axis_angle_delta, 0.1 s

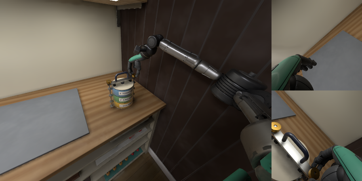R 637 -229 199, 0 -1 -100, 89 46 0, 22, tips 15 28 124, 24 64 125, 7 65 126, -10 40 66, -21 39 59. L 418 331 313, 0 0 -100, -98 -17 0, 96, tips 15 12 123, 21 -106 124, 4 -106 125, -13 -107 122, -28 -104 102. Base. Camera 150 -33 461, 74 -32 -59, -36 -93 5

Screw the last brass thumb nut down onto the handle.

right position: 0.0 0.0 0.0; rotation: 0.00 0.00 -1.00 24.5; gripper: 0.6; thumb: 0.1 1.3 -0.3; index: -0.1 -0.5 -0.2; middle: -0.1 -0.6 -0.3; ring: 0.0 0.0 -0.3; little: 0.1 0.0 -0.3
left position: 0.0 0.0 0.0; rotation: -0.52 -0.28 -0.81 0.1
base: 0.0 0.0 0.0
